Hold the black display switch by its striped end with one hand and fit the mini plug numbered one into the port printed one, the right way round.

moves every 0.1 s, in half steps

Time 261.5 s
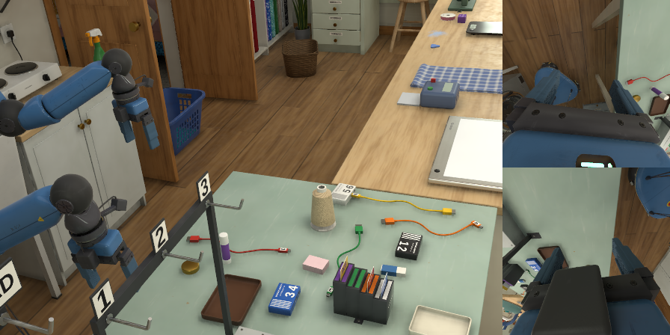C530 R409699484514599507407511534094e327668492 L405684612510600501575493435094e325654605

hold
B501501500
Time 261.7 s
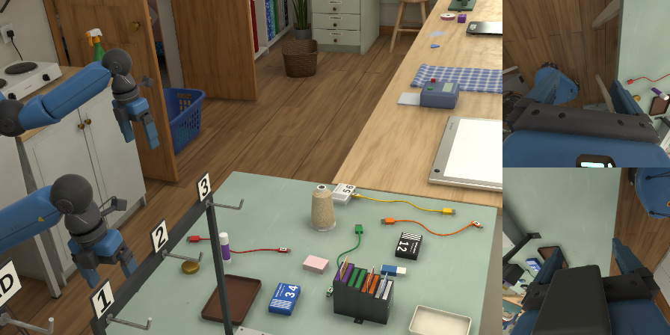C530 R409699484514599507407511534094e327668492 L405684612510600501575493435094e325654605

B502502499
B504505498
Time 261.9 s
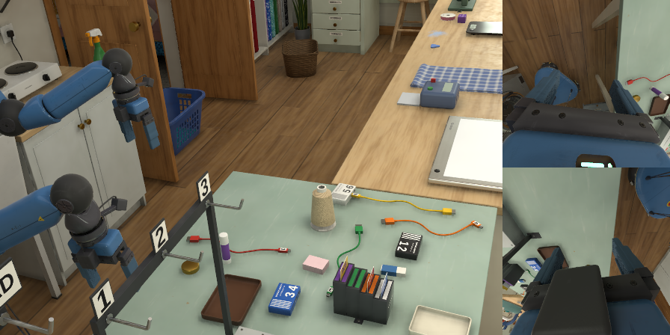C530 R409699484514599507407511534094e327668492 L406684612510600501575493435094e325654606

B507508498
B510510498
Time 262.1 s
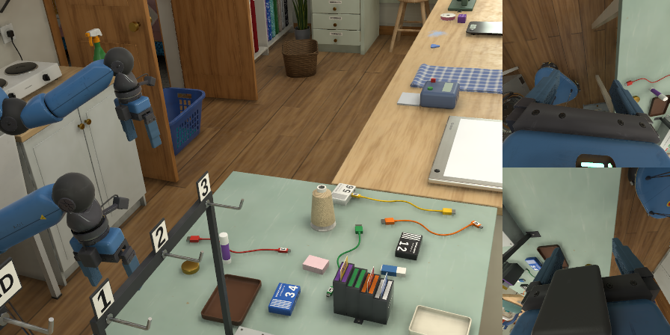C530 R410699486514599507407511534094e328668494 L407684614510600501575493434094e327654608

L501502504 B512512497
B514515496
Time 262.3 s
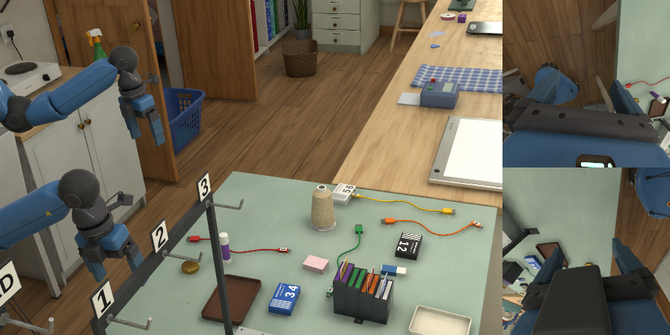C530 R412699489514599507407511535094e330668497 L410684617510600501575493434094e329654611

B516517495
B518519494
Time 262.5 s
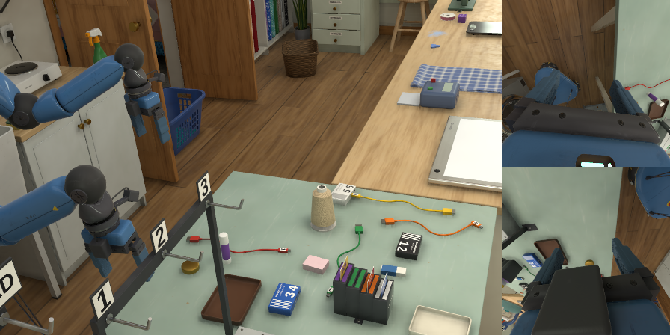C530 R415699492514599506407511536094e332668501 L413684621510600501574493433094e332654615

B519521494
B521523493
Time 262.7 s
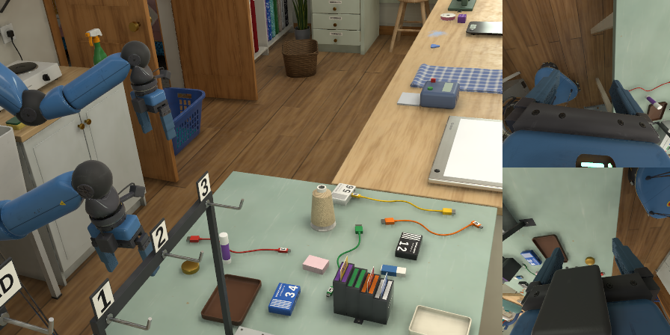C530 R417699497514599506408511537094e334668506 L416684625510600501574493433094e335654620

B523525493
B526527492
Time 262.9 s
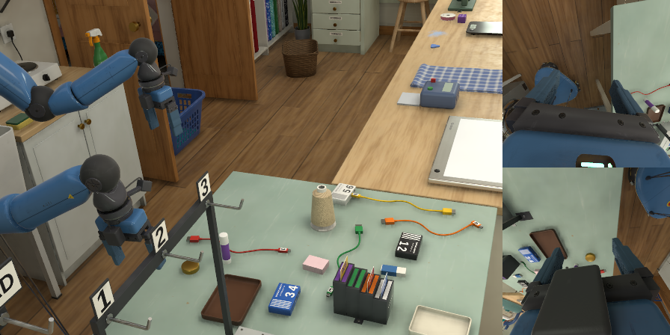C530 R419699500514599506408511537094e337668512 L420684629510600501573493432094e339654626

B527529492
B529530492
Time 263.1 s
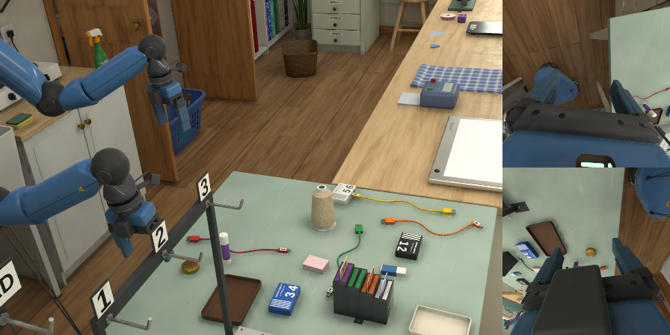C530 R424699508514599506408511539094e341668519 L426684637510600500572493431094e345654632

B530532491
B531533490
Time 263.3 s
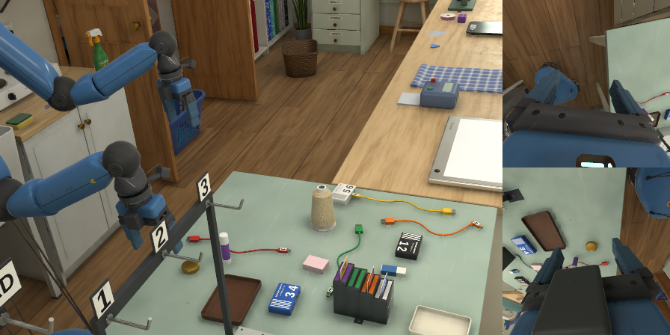C530 R428699514514599506409511540094e345668526 L433684643510600500571493430094e350654640

B532534490
B533535490
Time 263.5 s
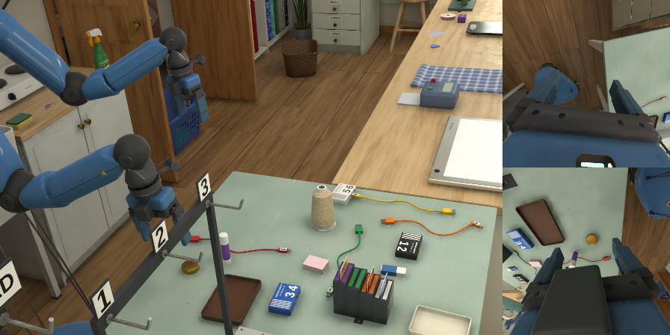C530 R431699520514599506410511541094e350668534 L437684648510600500570493429094e357654648

B534536490
B535537489
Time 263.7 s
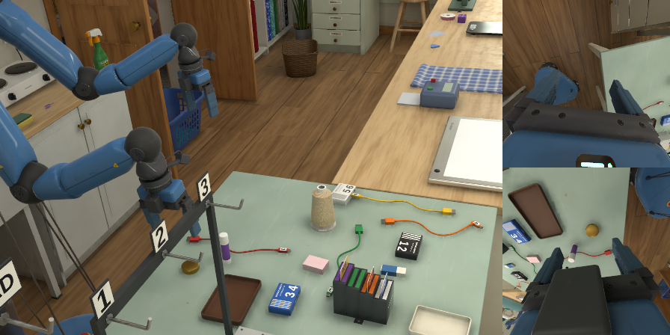C530 R437699528514599505410511543094e355668543 L446684657510600500569493428094e364654656

B535537489
B536538489
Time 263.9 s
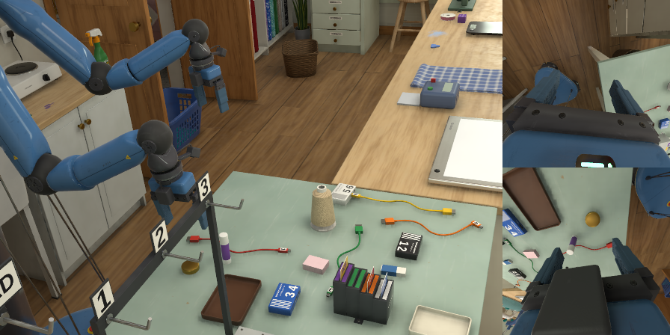C530 R441699534514599505411511544094e360668551 L451684662510600500568493427094e371654665

B536538490
B536539489
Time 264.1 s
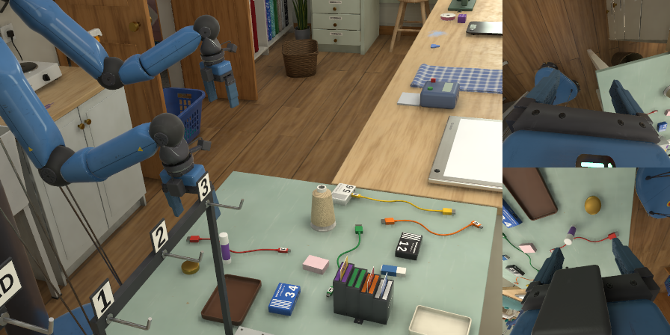C530 R448699543515599505412511546094e366668560 L461684671510600500566493425094e379654673

B536538489
B536538489
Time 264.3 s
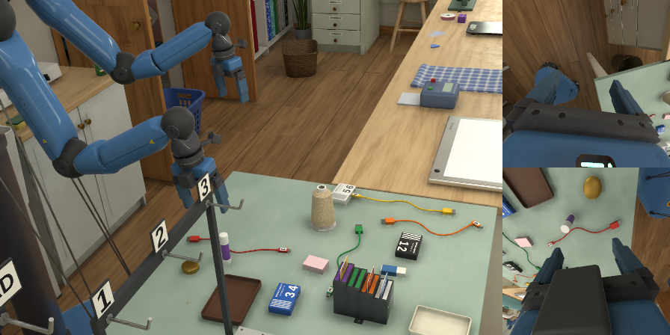C530 R452699549515599505412511547094e372668569 L467684677510600499565493424094e386654682

B536538489
B535537489
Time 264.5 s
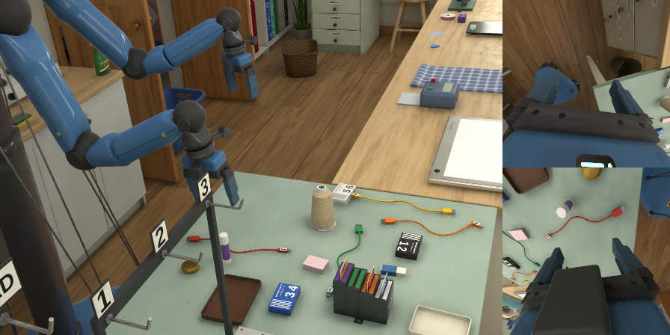C530 R459699558515599504414511549094e378668578 L476684685510600499563493423094e394654690

B534536490
B534536490
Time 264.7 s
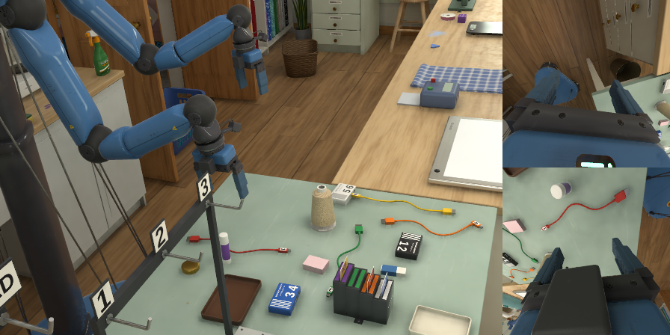C530 R464699564515599504414511550094e383668585 L484685692509600499562493422094e402654698

B533535490
B531533490
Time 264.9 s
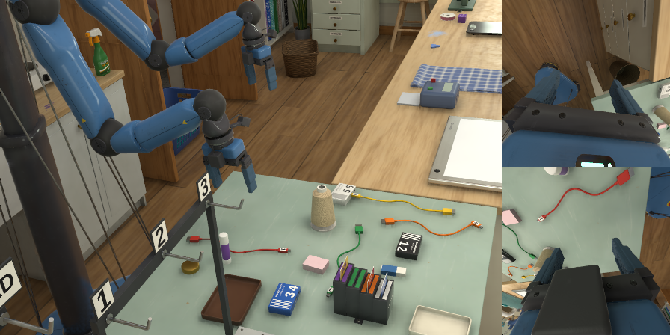C530 R470699571515599504415511552094e389668593 L491685698509600499561493421094e409654705

B530532491
B530532491
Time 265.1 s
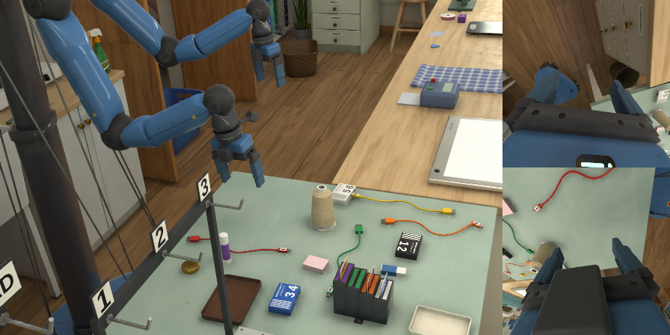C530 R474699577515599504416511553094e394668600 L498684703509600499560493420094e416654712

B528530492
B526528492
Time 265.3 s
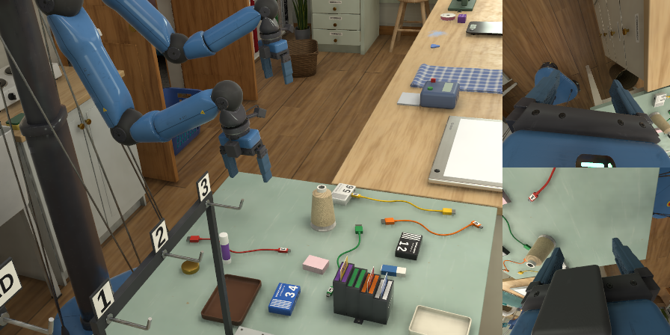C530 R479699582515599503416511554094e400668607 L504685708509600499559493419094e423654718

B525526492
B523524493
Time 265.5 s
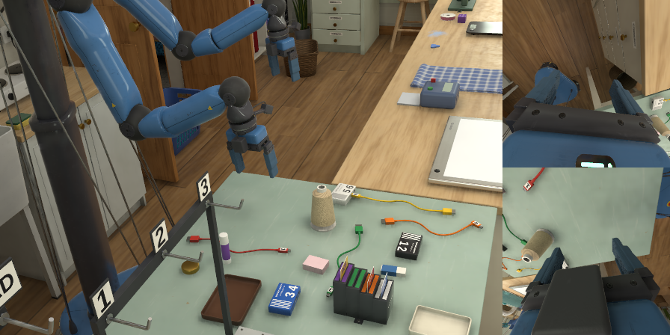C530 R483699586515599503417511555094e404668612 L510685712509600498558493419094e429654723

B521522494
B518520494
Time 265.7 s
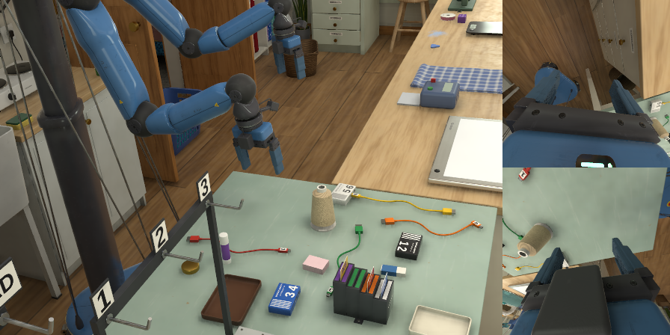C530 R487699590515599503418511556094e408668617 L514685716509600498557493418094e434654728

B517518495
B515516496
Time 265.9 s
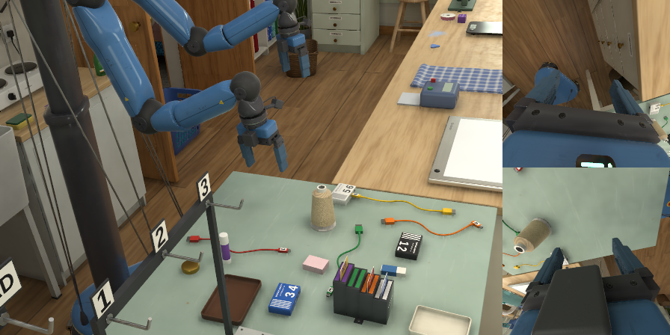C530 R490699593515599503418511556094e411668621 L518684719509600498557493418094e438654731

B513514496
B510511497
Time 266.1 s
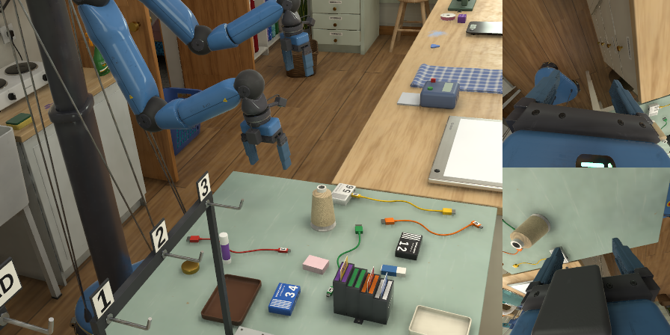C530 R492699595515599503418511557094e414668624 L521685721509600498556493417094e441654734

B508509498
B506506498
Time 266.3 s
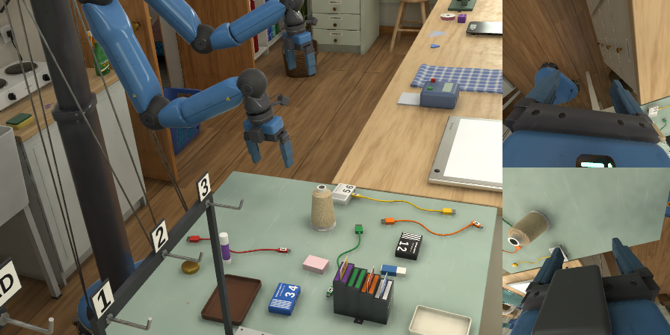C530 R493699597515599503419511557094e415668626 L523685722509600498556493417094e443654736

B504504498
hold
